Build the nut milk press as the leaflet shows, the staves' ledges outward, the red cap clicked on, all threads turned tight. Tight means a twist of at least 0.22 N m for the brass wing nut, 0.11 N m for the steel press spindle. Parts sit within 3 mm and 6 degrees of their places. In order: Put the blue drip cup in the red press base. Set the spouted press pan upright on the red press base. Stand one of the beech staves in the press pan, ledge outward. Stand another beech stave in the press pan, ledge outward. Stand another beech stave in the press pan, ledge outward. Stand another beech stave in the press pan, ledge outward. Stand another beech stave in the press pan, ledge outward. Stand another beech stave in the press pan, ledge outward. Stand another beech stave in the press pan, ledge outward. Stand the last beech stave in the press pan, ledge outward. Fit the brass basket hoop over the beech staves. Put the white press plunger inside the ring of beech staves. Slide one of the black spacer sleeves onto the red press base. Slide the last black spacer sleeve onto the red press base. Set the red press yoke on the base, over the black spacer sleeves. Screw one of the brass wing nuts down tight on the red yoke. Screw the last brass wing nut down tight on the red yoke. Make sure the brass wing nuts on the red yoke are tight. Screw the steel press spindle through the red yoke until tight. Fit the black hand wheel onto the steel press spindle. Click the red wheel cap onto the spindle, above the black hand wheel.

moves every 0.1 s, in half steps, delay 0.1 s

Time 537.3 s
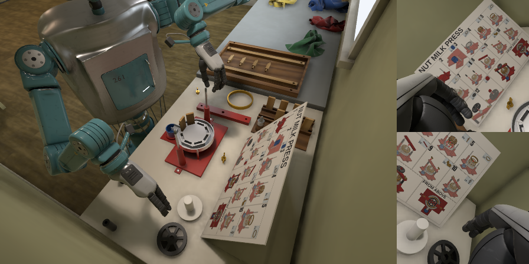C551 R461637305501600500579499439096t515488623i521605625m504606625e388633336 L507613392497600494422501562019t515470625i521436626m504436625e531569471

R497502500 L624494522495428504500e501504522
R500502500 L627500522494424502500e502506513
L624504522493424500500
L621510521492426499500
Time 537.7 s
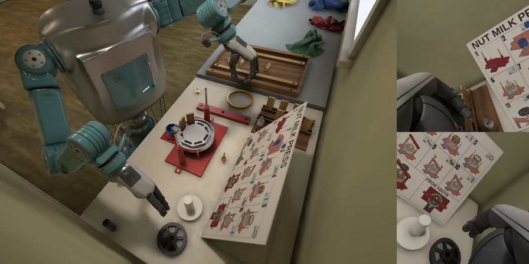C551 R460638305500600500580500440096t515488623i521605625m504606625e386634336 L537611397499599487400500507019t515470625i521436626m504436625e531570476

L618520521493430497500
L613538520493434497500
L604556518495438496500e503524470
L598572516495440496500e503528466
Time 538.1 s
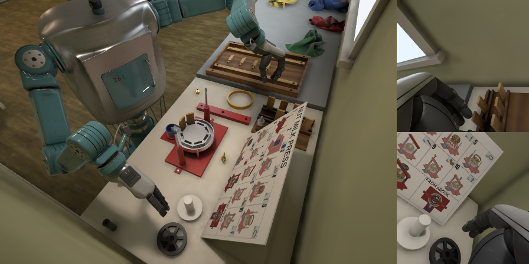C551 R460638305500600500580500440096t515488623i521605625m504606625e386634336 L558617401506599484407500464019t515470625i521436626m504436625e532573473

L594582514495442496500e501536457
L591588513496444495500e499544447
L588588513495448494500e496546436
L580580512495452494500e489544434
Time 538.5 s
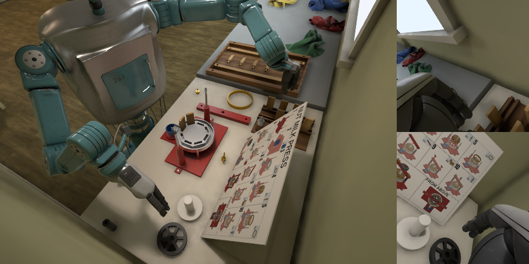C551 R460638305500600500580500440096t515488623i521605625m504606625e386634336 L579633405514598485430500428019t515470625i521436626m504436625e532580464

L569568510498460494500
L548550505499472496500
L528534502499482496500
L513516498
